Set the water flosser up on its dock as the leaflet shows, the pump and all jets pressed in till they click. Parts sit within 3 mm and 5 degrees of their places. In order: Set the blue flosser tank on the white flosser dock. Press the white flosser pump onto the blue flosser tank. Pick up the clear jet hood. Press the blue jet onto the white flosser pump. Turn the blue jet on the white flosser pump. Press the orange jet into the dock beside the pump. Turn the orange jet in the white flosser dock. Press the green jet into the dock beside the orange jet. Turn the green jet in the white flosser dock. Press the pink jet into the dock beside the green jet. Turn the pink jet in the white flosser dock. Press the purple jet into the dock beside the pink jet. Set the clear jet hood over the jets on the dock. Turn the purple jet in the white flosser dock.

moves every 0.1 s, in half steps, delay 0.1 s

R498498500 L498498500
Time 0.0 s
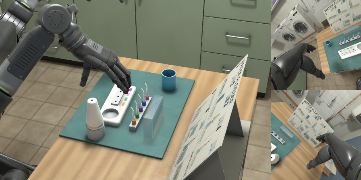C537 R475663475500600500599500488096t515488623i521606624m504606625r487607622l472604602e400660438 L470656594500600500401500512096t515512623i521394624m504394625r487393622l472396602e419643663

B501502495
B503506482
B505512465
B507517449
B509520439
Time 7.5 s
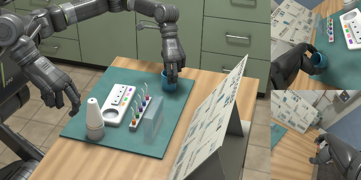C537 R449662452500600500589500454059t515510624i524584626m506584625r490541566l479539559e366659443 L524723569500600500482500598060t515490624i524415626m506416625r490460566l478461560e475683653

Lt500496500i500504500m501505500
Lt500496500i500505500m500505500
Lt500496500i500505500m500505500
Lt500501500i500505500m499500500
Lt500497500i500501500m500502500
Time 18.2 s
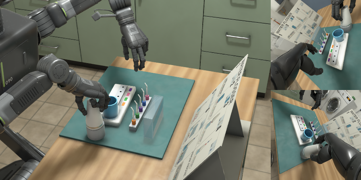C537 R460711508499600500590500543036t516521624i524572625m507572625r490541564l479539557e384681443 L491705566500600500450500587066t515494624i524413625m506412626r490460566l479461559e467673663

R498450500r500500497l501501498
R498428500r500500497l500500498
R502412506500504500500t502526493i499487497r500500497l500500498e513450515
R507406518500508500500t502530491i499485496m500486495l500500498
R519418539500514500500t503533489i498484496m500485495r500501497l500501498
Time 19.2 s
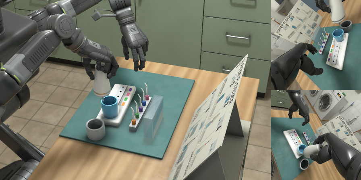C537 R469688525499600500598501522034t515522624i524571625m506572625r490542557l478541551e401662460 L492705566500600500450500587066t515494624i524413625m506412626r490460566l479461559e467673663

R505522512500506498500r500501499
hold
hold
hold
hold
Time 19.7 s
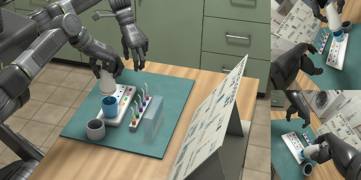C537 R471692528500600500598500517034t515522624i524571625m506572625r490543556l478541551e402663461 L491705566500600500450500587066t515494624i524413625m506412626r490460566l479461559e467673663

R496498500
R496502498
R498504498
R498506500
R498506500
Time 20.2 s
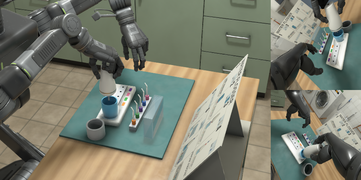C537 R471692528500600500598500517034t515522624i524571625m506572625r490543556l478541551e402663460 L492705566500600500450500587066t515494624i524413625m506412626r490460566l479461559e467673663

R498508500
R498508498
R498508498
R496510498
R496510500
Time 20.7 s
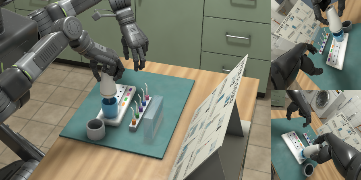C537 R471695528500600500598500518034t515522624i524571625m506572625r490543556l478541551e403665460 L492705566500600500450500587066t515494624i524413625m506412626r490460566l479461559e467673663

R496510500
R498508500
R498508498
R498508498
R496510498
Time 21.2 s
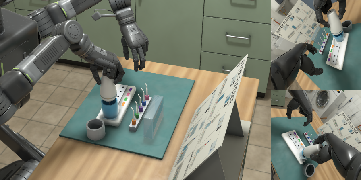C537 R471698528500600500598500517034t515522624i524571625m506572625r490543556l478541551e403666459 L492705566500600500450500587066t515494624i524413625m506412626r490460566l479461559e467673663

R496510500
R498508500
R498508500
R498510500
R496510498
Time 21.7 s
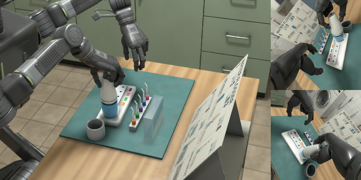C537 R471701528500600500598500518034t515522624i524571625m506572625r490543556l478541551e403668459 L492705566500600500450500587066t515494624i524413625m506412626r490460566l479461559e467673663

R496508498
R496508498e498500498
R498512498
R498516498
R498520498
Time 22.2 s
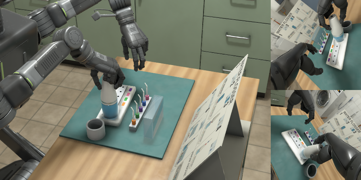C537 R471703528500600500598499518035t515521624i524571625m506571625r490543556l478541551e403668459 L491705566500600500450500587066t515494624i524413625m506412626r490460566l479461559e467673663

R498524498
R496528498
R496532498
R496532498
R500498498500500502500
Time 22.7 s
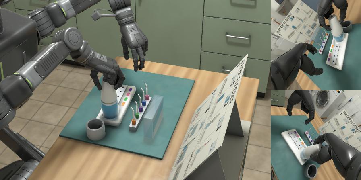C537 R471703528501600501598499517035t515521624i524571625m506571625r490543556l478541551e403668458 L491705566500600500450500587066t515494624i524413625m506412626r490460566l479461559e467673663

R498498498
L500498498
hold
hold
hold
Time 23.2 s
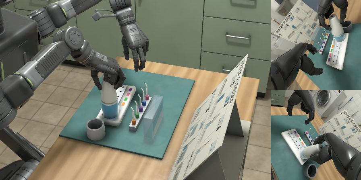C537 R471703528500600501598500517035t515521624i524571625m506571625r490543556l478541551e403668459 L492705566500600500450500587066t515494624i524413625m506412626r490460566l479461559e467673663

R496500498500500502500t502524494i498488498m500488497 Lt500497500i500503500m500503500
Rt500507499i500497499m500496499 Lt500491500i500509500m500509500
R496498498t500499500i500501500m500501500 Lt500488500i500512500m500512500
Rt500499500 Lt500489500i500512500m500512500
R496496498t500499500i500502500m500502500 Lt500490500i500512500m500513500
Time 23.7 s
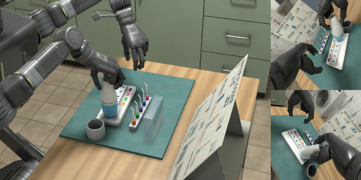C537 R471703528499600501599500517038t515519624i524572625m506573625r490543556l478541551e403668459 L492705566500600500450500587047t515484625i524423626m506422626r490460566l479461559e467673663

R498492498t500498500i500502500m500502500 Lt500491500i500511500m500511500
R498480500t500494500i500506500m500506500r500499502l500499501 Lt500491500i500506500m500506500
R498462500t500493500i500507500m500508500r500499504 Lt500499499m500502499
R496436500t500495500m500505500l501498505 Lt500493498i499505499m500505498r500499498l500500499
R500414498500502500500t500498500r500499506l501499504 Lt499498500i500501500m500501500r500499500l499500500
